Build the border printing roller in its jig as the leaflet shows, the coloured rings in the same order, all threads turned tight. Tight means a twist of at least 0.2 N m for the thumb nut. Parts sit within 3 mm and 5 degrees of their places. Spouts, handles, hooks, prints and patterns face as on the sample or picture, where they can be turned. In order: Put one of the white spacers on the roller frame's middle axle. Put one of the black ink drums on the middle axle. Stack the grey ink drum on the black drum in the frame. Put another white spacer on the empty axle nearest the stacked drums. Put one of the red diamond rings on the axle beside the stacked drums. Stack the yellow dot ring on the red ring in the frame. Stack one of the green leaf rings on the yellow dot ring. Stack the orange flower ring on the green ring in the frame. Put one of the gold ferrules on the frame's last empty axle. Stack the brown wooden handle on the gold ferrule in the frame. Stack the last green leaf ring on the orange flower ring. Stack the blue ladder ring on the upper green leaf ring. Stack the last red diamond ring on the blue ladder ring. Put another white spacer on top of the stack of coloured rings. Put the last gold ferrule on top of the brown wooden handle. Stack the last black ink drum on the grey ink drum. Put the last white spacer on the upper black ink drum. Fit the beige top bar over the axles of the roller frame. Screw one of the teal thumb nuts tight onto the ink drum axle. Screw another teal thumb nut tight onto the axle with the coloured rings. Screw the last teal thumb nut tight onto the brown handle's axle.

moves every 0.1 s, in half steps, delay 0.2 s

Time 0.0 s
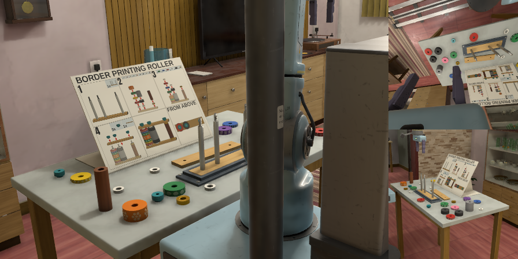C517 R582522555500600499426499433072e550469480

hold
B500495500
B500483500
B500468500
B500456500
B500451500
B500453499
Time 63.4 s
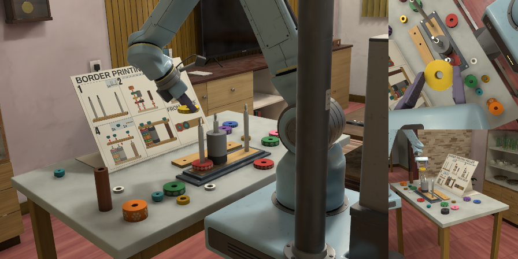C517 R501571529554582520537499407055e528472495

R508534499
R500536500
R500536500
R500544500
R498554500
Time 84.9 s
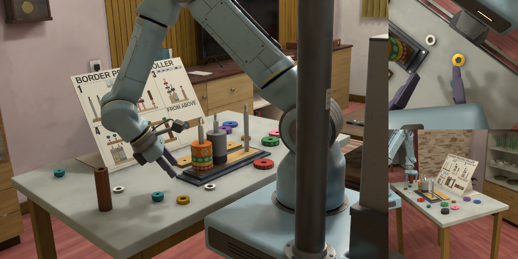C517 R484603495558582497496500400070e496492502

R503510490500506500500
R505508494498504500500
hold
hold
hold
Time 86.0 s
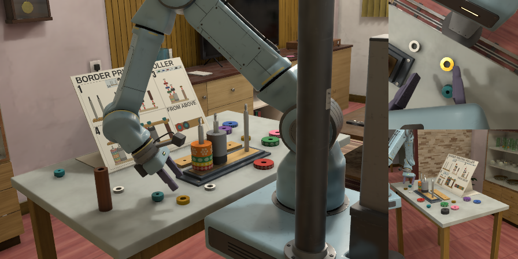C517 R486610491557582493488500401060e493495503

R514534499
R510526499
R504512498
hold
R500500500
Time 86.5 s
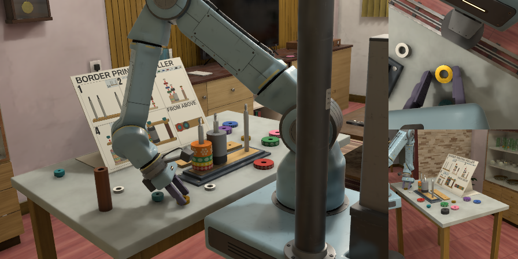C517 R490618490557582493488500401043e489500504

hold
R500500500500500500486
hold
hold
hold
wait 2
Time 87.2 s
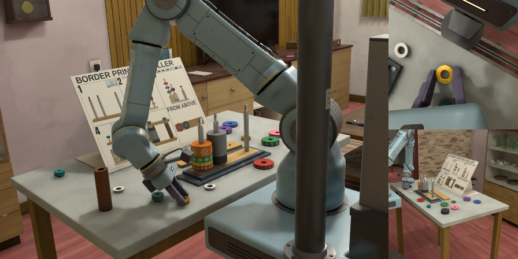C517 R490618490557582493488500401032e489500504

R507484507500500500496
R519466516
R540450524
R559442530
R573440533
R579442534
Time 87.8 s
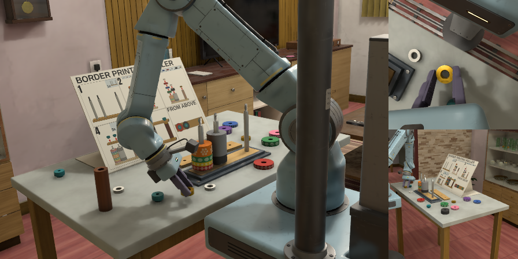C517 R496609494557582493488500401031e500490504

R578440542
R572442549
R560442562
R550444571
R539444580
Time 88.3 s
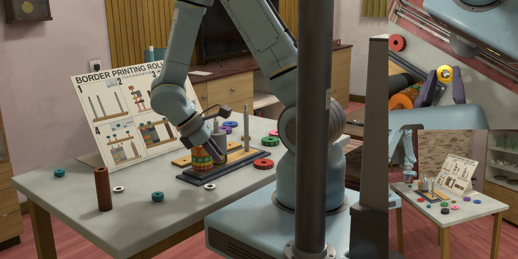C517 R516593506557582493488500401031e522476502

R528446585
R520450590
R515452594
R515454594
R515458594
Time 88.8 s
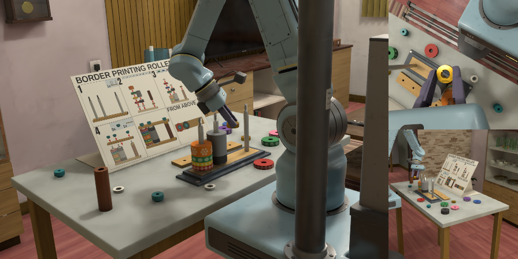C517 R525578529557582492488499401031e535472502

R516468586500500500500
R515478574
R513490553
R511498533
R508504521
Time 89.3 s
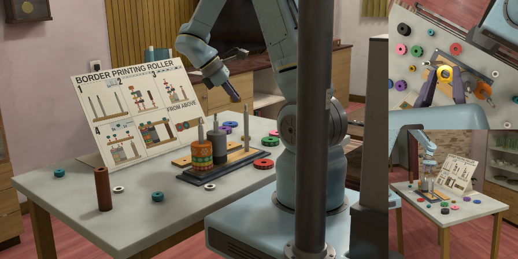C517 R529569552557582492488499401031e537473508

R505506513
hold
hold
R500500500
hold
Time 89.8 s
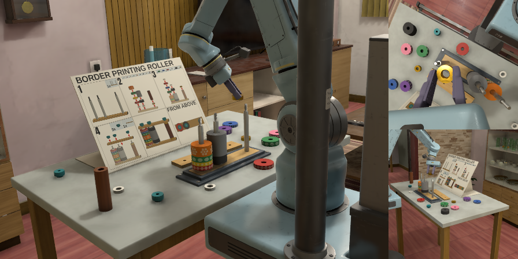C517 R530570556557582492488499401031e536474510

hold
R513502511
R526504523
R530514527
R528524525
R517532516
R506534505
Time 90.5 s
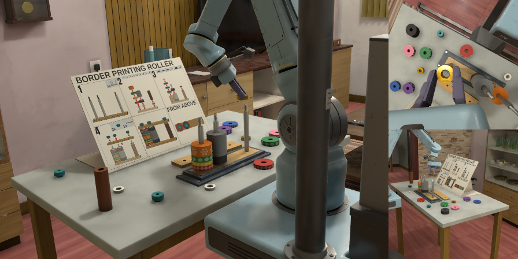C517 R536573561557582492488499401031e537475514

R500534500
R500532502
R500538500
R500546500
R500558500
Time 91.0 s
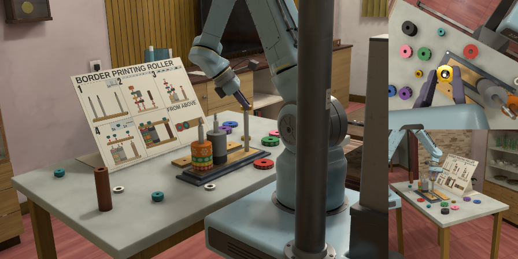C517 R537582562557582492488499401031e534479520

R500570500e482534544
R500576500e479540548
R500576500e475544548
R498568500e476542542
R498562500
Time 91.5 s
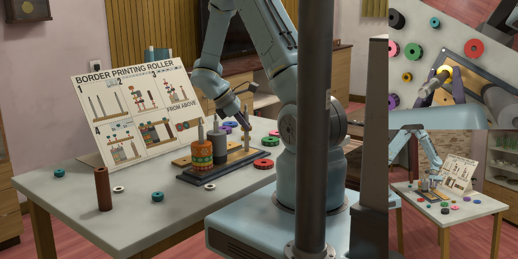C517 R537600562557582492488499401031e528489532

R500546500
R500528500
R500512500
hold
hold
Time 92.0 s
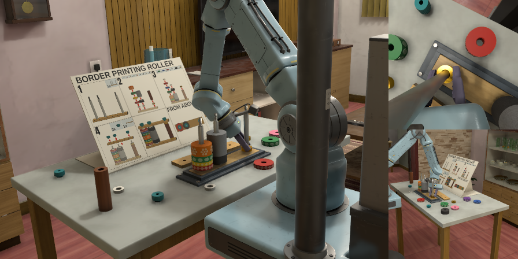C517 R537613562557582492488499401031e524496538

R500500500500500500515
hold
hold
hold
hold
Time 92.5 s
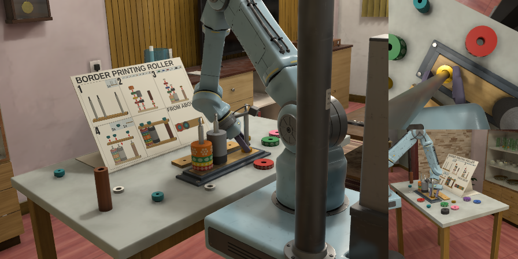C517 R537613562557582492488499401046e524496538

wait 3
R499498494
R495496489
R478486494
R460476500
R437464504
R419454504
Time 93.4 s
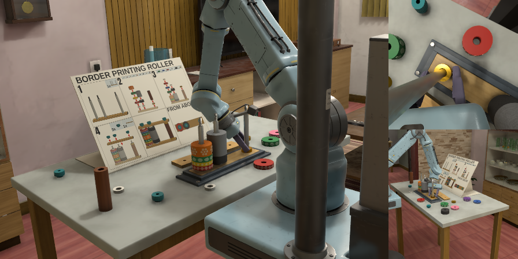C517 R534611561557582492487499401046e523494535

R410452498
R409454489
R408460477
R409466463
R419480444
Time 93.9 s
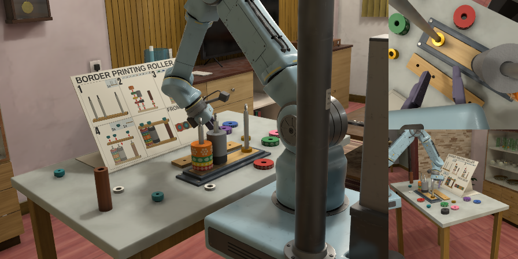C517 R511598560557582492488499401046e516492528

R424490429
R433496421
R435498418
R435496420
R431492419
